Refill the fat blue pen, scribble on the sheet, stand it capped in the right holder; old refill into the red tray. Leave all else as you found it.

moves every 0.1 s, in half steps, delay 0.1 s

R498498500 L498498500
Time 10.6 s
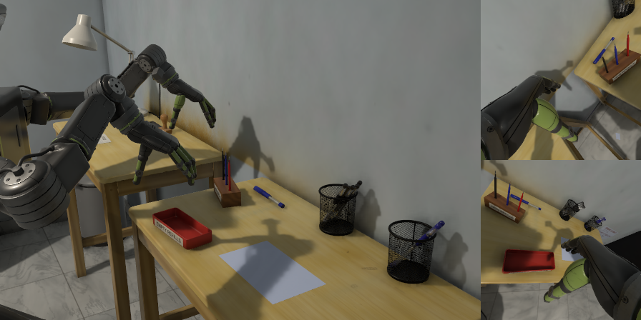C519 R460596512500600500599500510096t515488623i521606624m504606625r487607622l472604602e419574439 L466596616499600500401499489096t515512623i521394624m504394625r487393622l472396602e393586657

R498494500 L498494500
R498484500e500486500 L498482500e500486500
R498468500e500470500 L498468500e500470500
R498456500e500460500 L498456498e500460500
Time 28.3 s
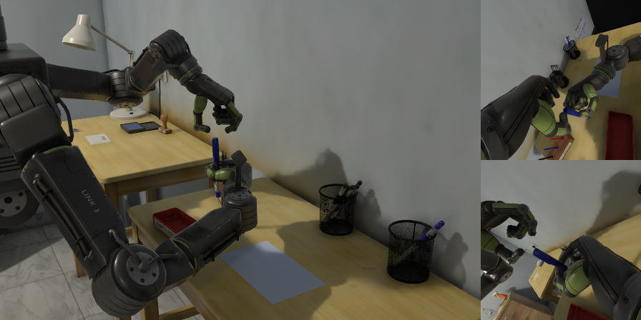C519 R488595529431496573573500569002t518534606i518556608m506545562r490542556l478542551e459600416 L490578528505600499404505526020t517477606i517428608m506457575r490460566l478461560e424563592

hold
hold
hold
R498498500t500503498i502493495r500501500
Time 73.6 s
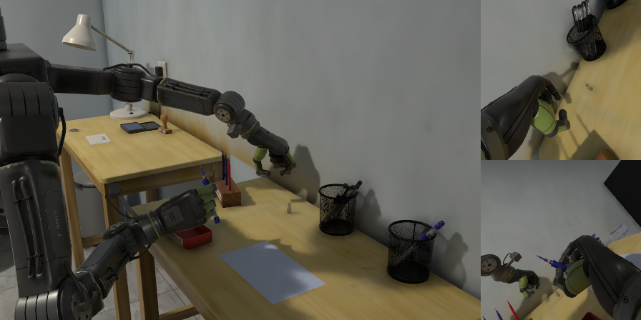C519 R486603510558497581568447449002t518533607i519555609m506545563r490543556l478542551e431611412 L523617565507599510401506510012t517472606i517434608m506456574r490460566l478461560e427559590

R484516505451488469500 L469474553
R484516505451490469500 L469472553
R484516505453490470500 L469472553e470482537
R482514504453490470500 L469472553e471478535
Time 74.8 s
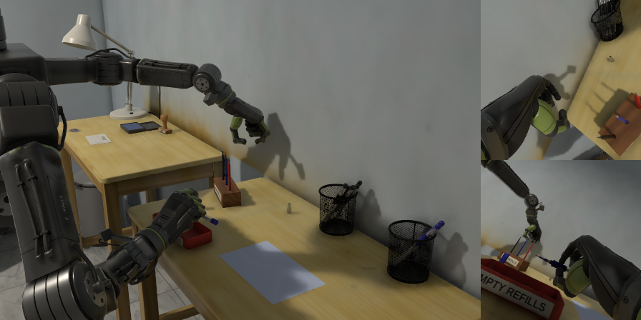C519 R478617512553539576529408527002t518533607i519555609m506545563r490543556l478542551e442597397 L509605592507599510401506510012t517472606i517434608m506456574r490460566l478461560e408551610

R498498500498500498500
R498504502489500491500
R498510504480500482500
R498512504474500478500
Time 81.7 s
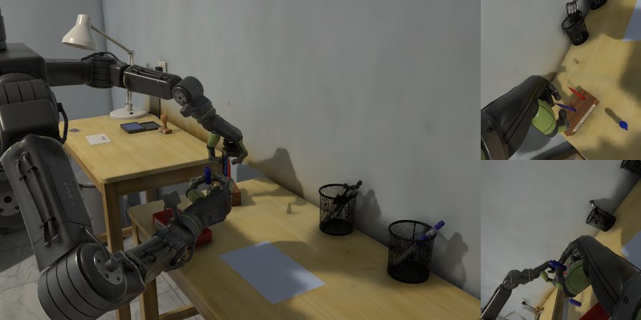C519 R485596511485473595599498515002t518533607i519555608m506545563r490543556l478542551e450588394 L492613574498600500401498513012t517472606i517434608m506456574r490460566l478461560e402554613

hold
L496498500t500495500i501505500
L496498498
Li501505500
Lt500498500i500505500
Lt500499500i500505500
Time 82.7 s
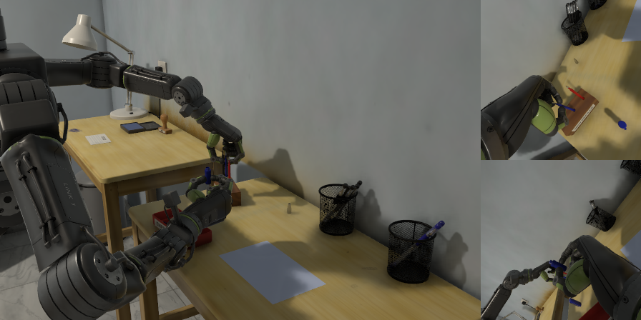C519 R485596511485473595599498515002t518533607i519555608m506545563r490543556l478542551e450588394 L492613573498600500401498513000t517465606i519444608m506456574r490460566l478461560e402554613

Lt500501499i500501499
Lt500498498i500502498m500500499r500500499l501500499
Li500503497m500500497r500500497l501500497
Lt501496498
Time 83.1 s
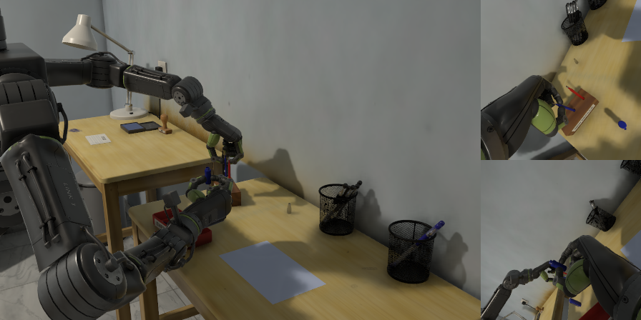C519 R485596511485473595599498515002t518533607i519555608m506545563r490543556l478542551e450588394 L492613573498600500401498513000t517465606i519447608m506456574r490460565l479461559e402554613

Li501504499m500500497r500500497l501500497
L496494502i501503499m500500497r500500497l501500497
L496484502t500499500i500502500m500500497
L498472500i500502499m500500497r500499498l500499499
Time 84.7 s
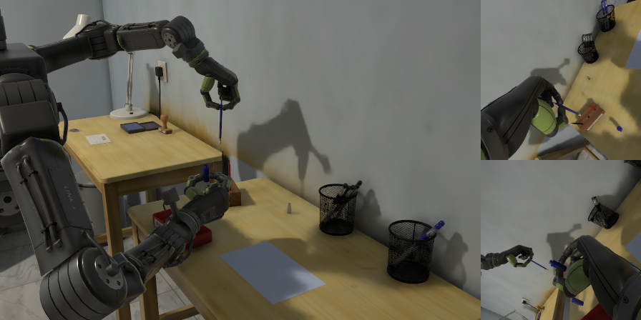C519 R484596515484473595599498516002t518533607i519555608m506545563r490543556l478542551e449591397 L490573567500600507400499504000t518465606i519447608m506456567r490459560l479460555e404533612

R475498556 L473464401528466499500r500499500l500499499
R475498556 L473464399528466499500t500496499m500500499r499499499
R477498554 L473466401526468498500i500504498
R479496548 L471472403522470498500m500499498r500499498l500500499e561448385
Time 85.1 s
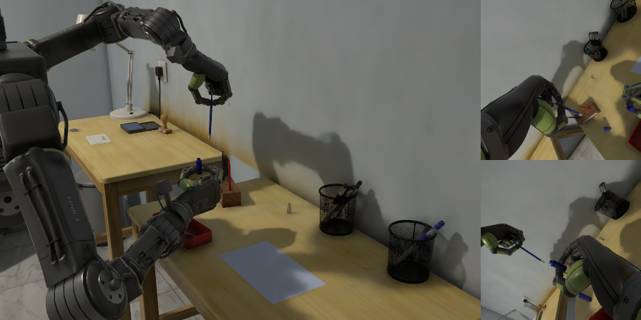C519 R479596527484472595599498516002t518533607i519555608m506545563r490543556l478542551e446601406 L485565546497596527402503479000t517464606i520447608m506456567r490459560l479459554e419520596

R485496531 L467486403514482499500r500499498l500500498e542452395
L464502408e524460414
L475506445e511478451
L490502483
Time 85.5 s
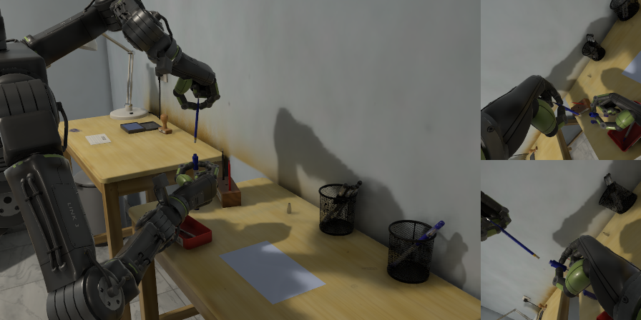C519 R477596532484472595599498516002t518533607i519555608m506545563r490543556l478542551e444607412 L478563527494593535405506469000t517464606i519447608m506455565r490458558l478459552e428510575

L496498502
hold
hold
hold
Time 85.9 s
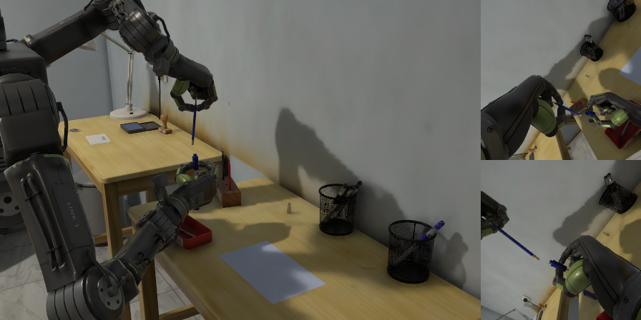C519 R477596533484473595599498516002t518533607i519555608m506545563r490543556l478542551e444607412 L478563526494594535405505469000t517464606i519447608m506455565r490458558l478459552e428509573

L498498500
R498500498
hold
hold
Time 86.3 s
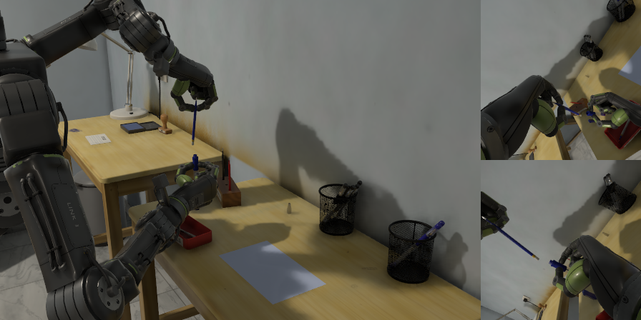C519 R477596532484473595599498516002t518533607i519555608m506545563r490543556l478542551e444607411 L478563526494594535405505469000t517464606i519447608m506455565r490458558l478459552e428509573

R496496502
hold
L498502498502500498500
L499508494504500496500
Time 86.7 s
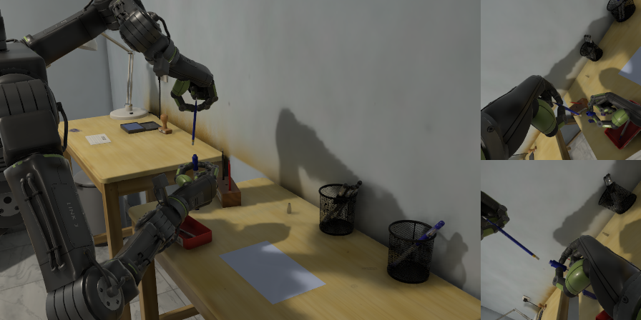C519 R477596532484473595599498516002t518533607i519555608m506545563r490543556l478542551e444607411 L478563526494594535405506469000t517464606i519447608m506455565r490458558l478459552e428509573

L497512492504500496500
L497514492506500497500
L499514494506500497500
L498510498
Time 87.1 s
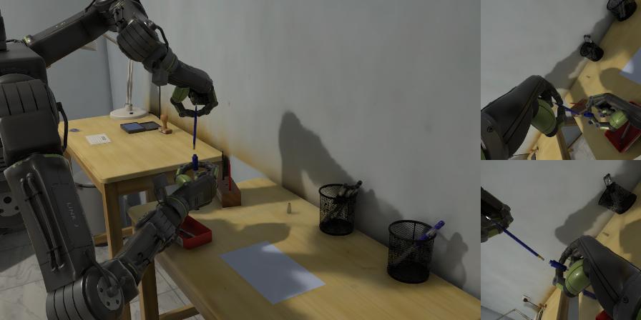C519 R477596532484473595599498516002t518533607i519555608m506545563r490543556l478542551e444607411 L478566524497592539405509470000t517464606i519447608m506455565r490458558l478459552e430509570

L498506500
L498506502
L498506500
L498504498
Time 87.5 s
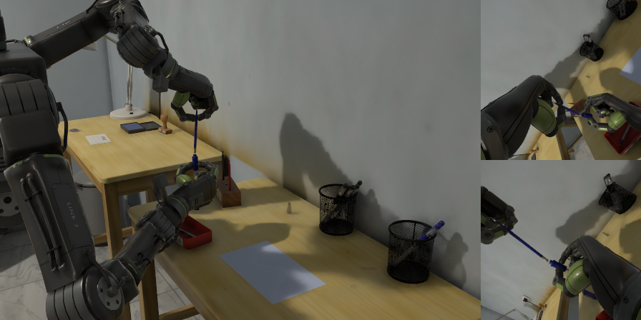C519 R477596532484473595599498516002t518533607i519555608m506545563r490543556l478542551e444607411 L478568524497592539405510470000t517464606i519447608m506455565r490458558l478459552e431510569

L498502496
L498502496
L498502498
L498502498
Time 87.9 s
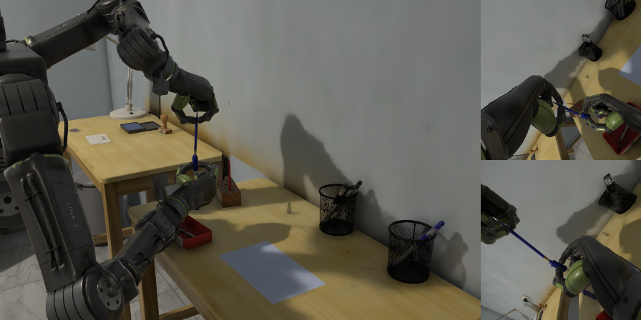C519 R477596532484473595599498516002t518533607i519555608m506545563r490543556l478542551e444607411 L479569523497592539405510470000t517464606i519447608m506455565r490458558l478459552e431511568

L495498506492500497500
L490496517481500492500
R498498502 L487494527471500489500
L487494531469500489500
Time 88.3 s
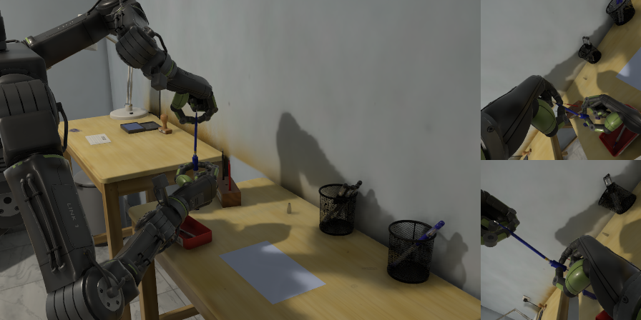C519 R477596532484473595599498516002t518533607i519555608m506545563r490543556l478542551e444607411 L478570525500595531406510469000t517464606i519447608m506455565r490458558l478459552e430512572

L487496531469500489500
L487498527471500489500
L490504519481500492500e473512550
L493510509490500497500
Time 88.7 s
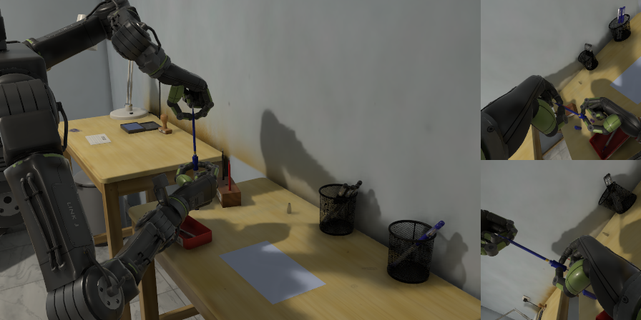C519 R477596532484473595599498516002t518533607i519555608m506545563r490543556l478542551e444607411 L476570530508599509406511467000t517464606i519447608m506455565r490458558l478459552e424517588

L498510502
L498506500
hold
hold
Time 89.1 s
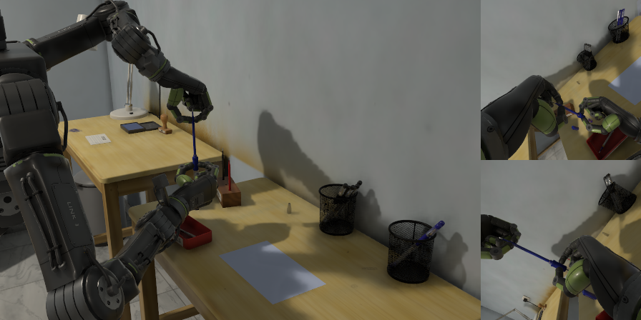C519 R477596532484473595599498516002t518533607i519555608m506545563r490543556l478542551e444606411 L476572531508599507406510466000t517464606i519447608m506455565r490458558l478459552e422518591

hold
hold
hold
L498498502
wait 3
L496508498506502499500
L494520495510502497500
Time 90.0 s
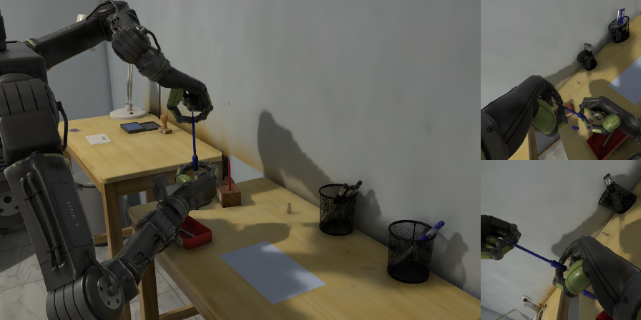C519 R477596532484473595599498516002t518533607i519555608m506545563r490543556l478542551e444606411 L476572531508599507406510467000t517464606i519447608m506455565r490458558l478459552e422518591

L496530498506502497500
L498534502
L498534504
L498534504
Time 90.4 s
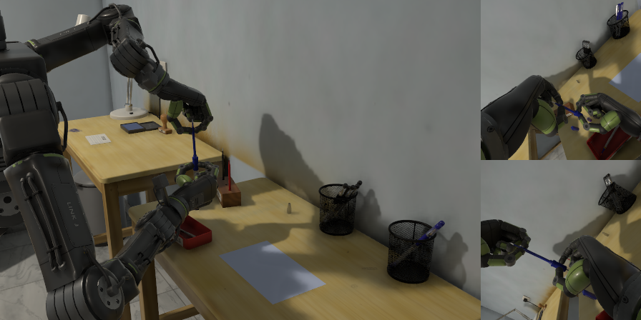C519 R477596532484473595599498516002t518533607i519555608m506545563r490543556l478542551e444606411 L476579531510599511406513468000t517464606i519447608m506455565r490458558l478459552e424520590

L498534504
L498534504
L498534502
L498530502e507514495
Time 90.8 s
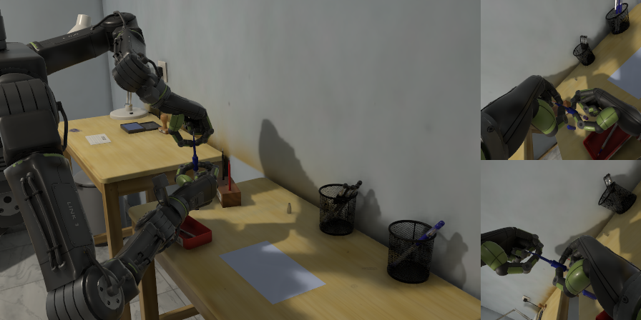C519 R477596532484473595599498516002t518533607i519555608m506545563r490543556l478542551e444606411 L476586531510599511406513468000t517464606i519448608m506455565r490458558l478459552e426525590

L498518502e502504498
hold
hold
hold
Rt499508496i502491495 Lt500498499i500502499
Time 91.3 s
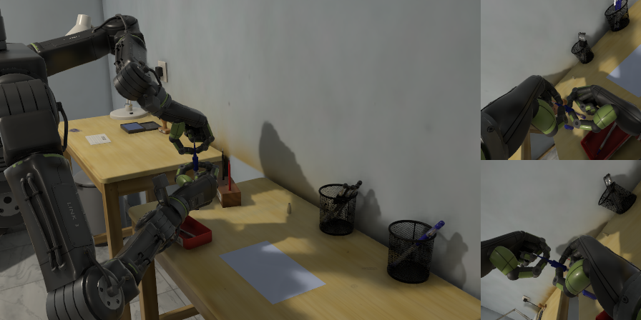C519 R477596532484473595599498516002t518533607i519555608m506545563r490543556l478542551e444607411 L476590531510599511406513468000t517464606i519448608m506455565r490458558l478459552e426527590

L496496502t500499500i500501500
L496494500t500502500i500498500
L498488500t500504500i499496500
L498474500t500510499i499486499m500500502r500500502l500500502
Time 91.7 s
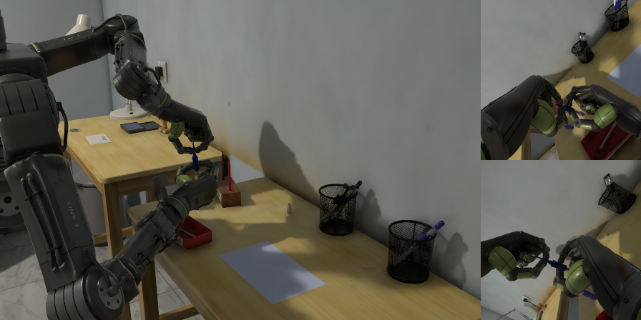C519 R477596532484473595599498516002t517533607i521555609m506545563r490543556l478542551e444607411 L476590531510599511406513468000t517465607i519447608m506455565r490458558l478459552e426527590

L498458500t500512501m500499503r500500503
L496450498t500511501i499491500m500501506r500501504l501501505
L496454498t500501500m500501506r500500504
L496470498t500496499r500500502l500500503
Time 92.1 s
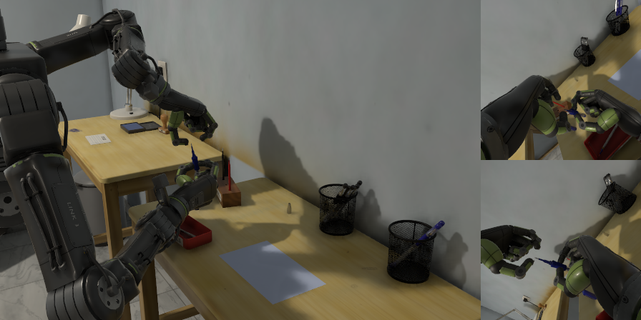C519 R477596532484473595599498516002t517533607i521555609m506545563r490543556l478542551e444607411 L476582531510599511406513468018t517477607i518434608m506455569r490458560l478460555e425523590

Lm500500503r500500502l500500502
Rt502507497i499491494 Lt500497500m500500502r500500502
Ll501501502
Lt500499500r500501501
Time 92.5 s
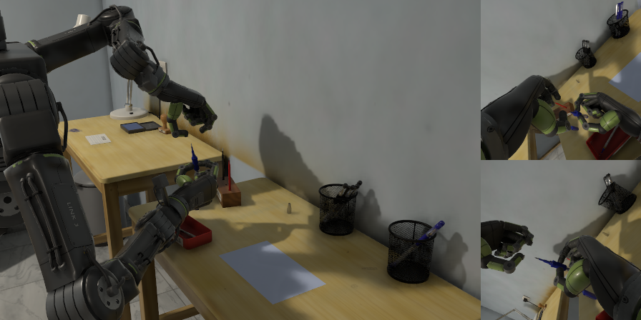C519 R477596532484473595599498516002t517533607i521555609m506545563r490543556l478542551e444607411 L476579531510599511406513468014t517474606i517433608m506456574r490458564l478460558e424521590

Lr500501501
L519498508t500503500i500497500r500501501
L560498522r500501501e502504498
R500496496500504502500 L588508530e506512497
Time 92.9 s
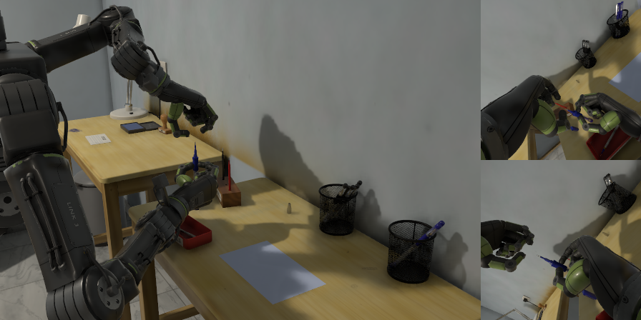C519 R477596532484473595599498516002t518533607i519555609m506545563r490543556l478542551e444607411 L477579531510599511406513468014t517473606i517433608m506456574r490459565l479461559e425521590

R503494490500514502500 L592522531500504500500e510524497
R504488480498528502500 L582544526498508500500e514538495
R507484469498540502500 L572562523496510500500
R509482463498546502500 L566574522496512502500
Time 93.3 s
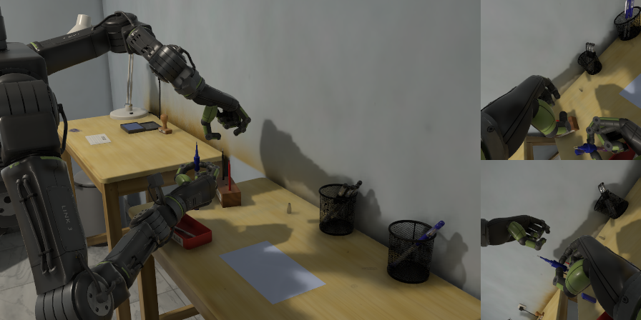C519 R478595530494473596600500506002t518533607i519555609m506545563r490543556l478542551e437609411 L496584537509599511405512471017t517476607i517431608m506456574r490460566l479461560e427526589

R511482463496548504500 L566580522496514502500
R511482463496550504500 L566582522496514502500
R511482463496550502500 L566580522496514500500e514552479
R511482463498550502500 L566578522496512500500
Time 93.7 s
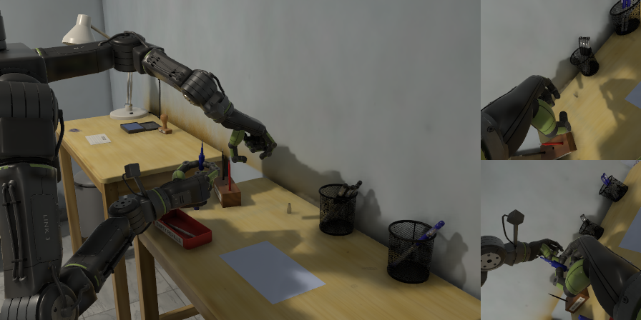C519 R482592521529476593596502471002t518533607i519555609m506545563r490543556l478542551e423614414 L511601541507599507403509479017t517476607i517430608m506456574r490460566l479461560e430539587

R511482463498550504500e451524552 L566578520496512500500
R511482463498548504500 L564578520496512502500
R509480467498544502500 L561572518496512500500e517574445
R509484473498538502500e484514547 L551558515496510500500e511572443
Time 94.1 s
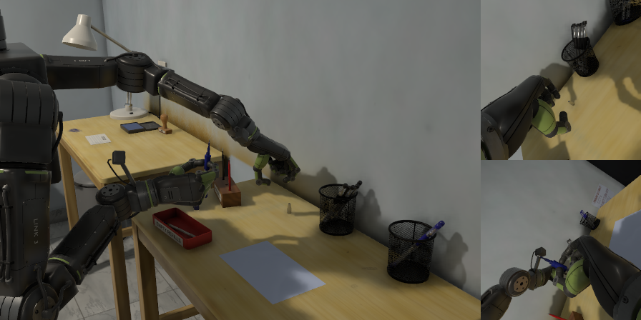C519 R486588513561479577579503439002t518533607i519555609m506545563r490543556l478542551e412619425 L525618546506600503401506488017t517476607i517430608m506456574r490460566l479461560e434551579

R503492484498522500500e500508526 L527536509498506500500e506546460
Re503502508
hold
R496496502502500500500
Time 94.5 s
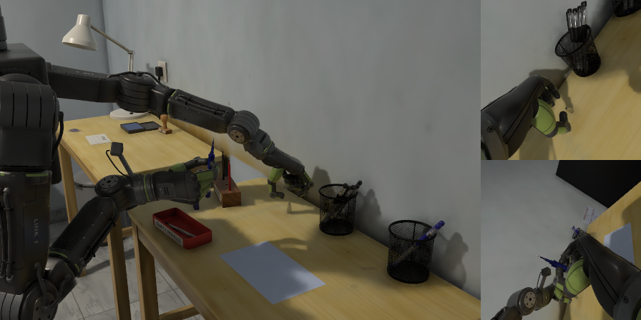C519 R488587508573480565567502426002t518533607i519555609m506545563r490543556l478542551e410620431 L533627548506600502400506493017t517476607i517430608m506456574r490460566l479461560e436561571

R498498502
hold
L498504502t500495500i500505500
L498524504
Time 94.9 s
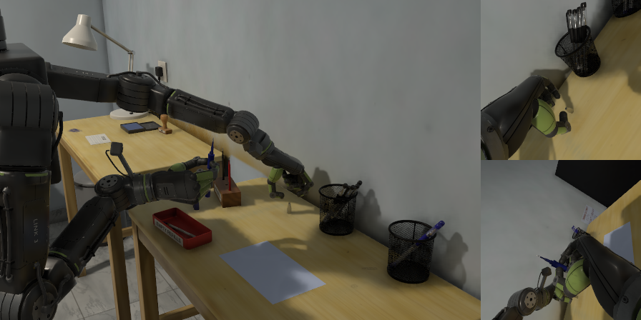C519 R488587508573480565567503426002t518533607i519555609m506545563r490543556l478542551e410620431 L532627548506600502400506493017t517476607i517430608m506456574r490460566l479461560e435561571

L496538504i500505500e495536486
L496534502i500505500
L498524502t500499500i501505500
L498518500t500498500i501505500
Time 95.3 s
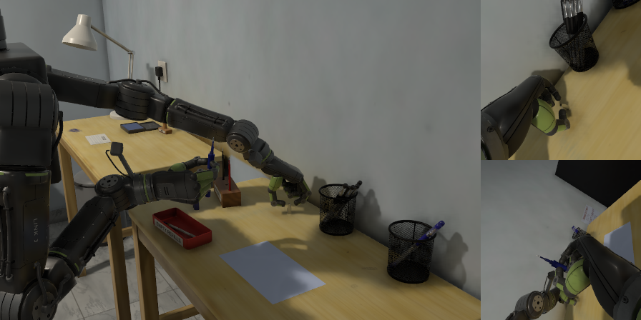C519 R488587508573480565567503426002t518533607i519555609m506545563r490543556l478542551e410620431 L532633548506600501400506493010t517471607i518436608m506456574r490460566l479461560e435566569

L498516500t500497500i501506500
Lt500496500i500505500
Lt500496500i500506500
L498496500i500506499
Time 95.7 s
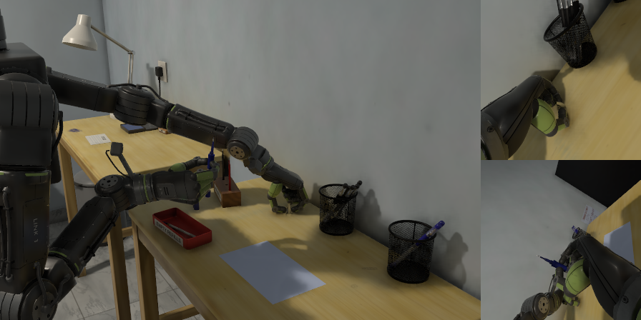C519 R488587508573480565567503426002t518533607i519555609m506545563r490543556l478542551e410620431 L532637548506600502400506493004t517468607i519443608m506456574r490460566l479461560e435568566

Lt501500498i501502498
Lt501497497i501504496m500500498r500500498l500500498
Lt501494496i501506496m500500497r500500497
Ll501500497
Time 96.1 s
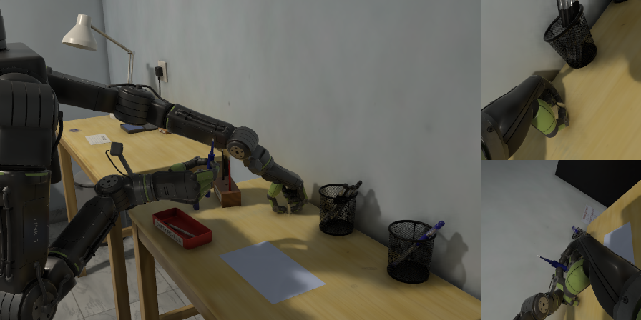C519 R488587508573480565567503426002t518533607i519555609m506545563r490543556l478542551e410620431 L532637548506600502400506493002t518467606i519445608m506456574r490460565l479461559e435568566

Lt500494497i501507497m500500497r500500497
Lm500500497r500500497l501499497
Lm500500497
Lm500500497r500500497l500500498
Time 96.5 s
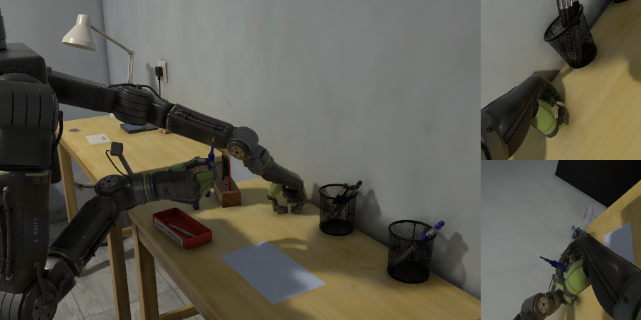C519 R488587508573480565567503426002t518533607i519555609m506545563r490543556l478542551e410620431 L532637548506600502400506493000t518466606i519445608m507456570r490460562l479461556e435568566

Lm500500497l500500498
L498494500m500500497r500499497l500500498
L498484500498502500500
R496496502 L496464498498500500500m500500497l500499498
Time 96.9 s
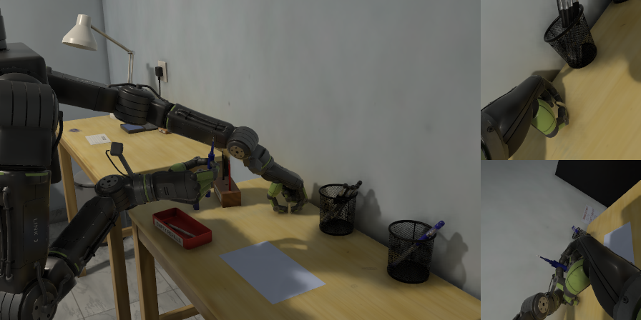C519 R488587508573480565567503426002t518533607i519555609m506545563r490543556l478542551e410620431 L532636548506600501400506493000t518466606i519445608m507456566r490460558l479460553e435568567

R493496507 L486432495500492500500
R491498513 L473410487500482500500m500499498r499499499
R484498523e517506514 L453404486500470500500
R479498530e531506517 L435406482500460502500
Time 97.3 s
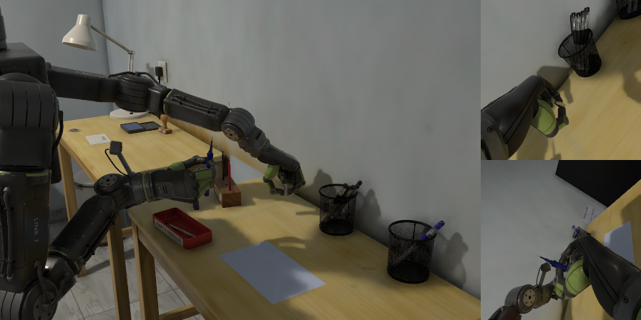C519 R487587510573480565567503425002t518533607i519555609m506545563r490543556l478542551e410620432 L529622546506600502401506484001t518466606i519445608m507456563r490459557l478459551e434562574

R479498534e534506521 L429408481500456502500r500499499l500499499
R479496534e526504524 L430408479500454502500
R479498534498500500500e512504527 L430408479500454502500
R479498532 L432408480500456502500
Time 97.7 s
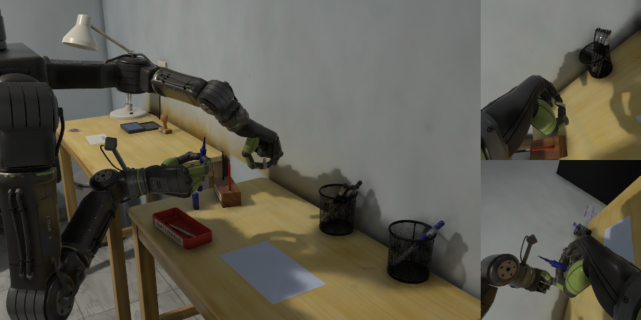C519 R483586518573480565567503425002t518533607i519555609m506545563r490543556l478542551e416622437 L514602543506600503412507453001t518466606i519445608m507455563r490458556l478458551e433551582

R479498532 L432408480500456502500
R479498532 L430408477500456502500e510448479
R479498534 L430408477500456502500e508426475
R479496532500500498500 L428412477500458502500e503406472
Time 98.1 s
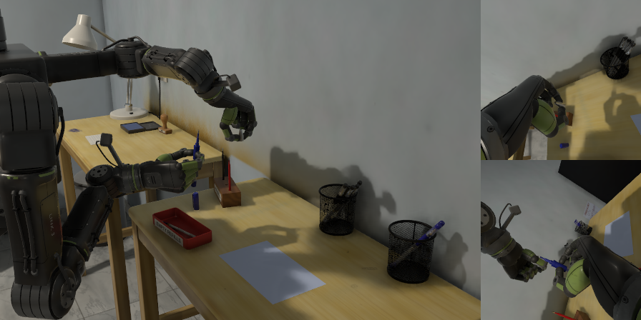C519 R479587525574480565566502425002t518533607i519555609m506545563r490543556l478542551e414623444 L500583539505600505431507428001t518466606i519445608m507455563r490458556l478458551e434541580

R483496527 L422426475500464502500e494400475
R488500517 L412452474502474504500e486410483
R493498507 L398478469502486504500e479418488
R496498502 L404498471i502508495r500499500e477430492
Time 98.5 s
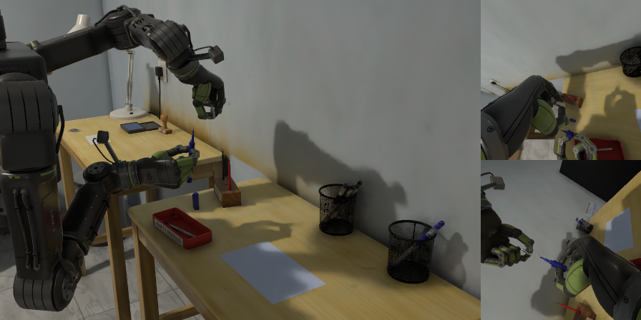C519 R476586530573480565566502425002t518533607i519555609m506545563r490543556l478542551e413622449 L483569534504600506449507414001t518466606i519445608m507455563r490458556l478458551e432522576

L441504485e486462497
hold
hold
L500500498
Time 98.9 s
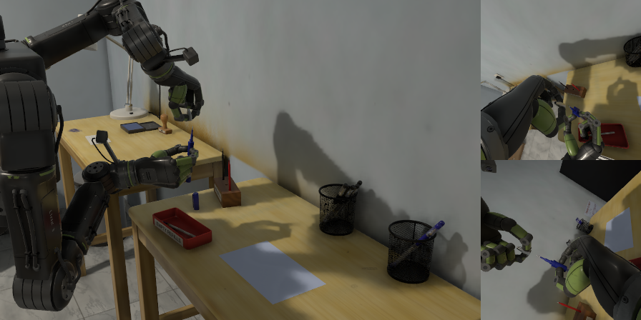C519 R475586530573480565566502425002t518533607i519555609m506545563r490543556l478542551e413622449 L473570531503600506450507414001t518466606i520445608m507455563r490457556l478458550e429513575

hold
hold
L496498498
L498498496
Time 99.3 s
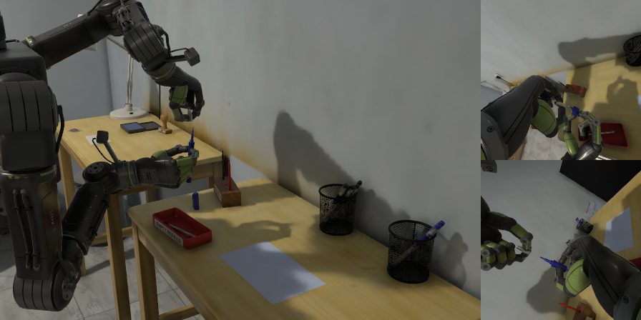C519 R476586530573480565566502425002t518533607i519555609m506545563r490543556l478542551e413622449 L473570531502600506450507414001t518466606i520445608m507455563r490457556l478458550e430513575

hold
hold
hold
L500504502499498510500
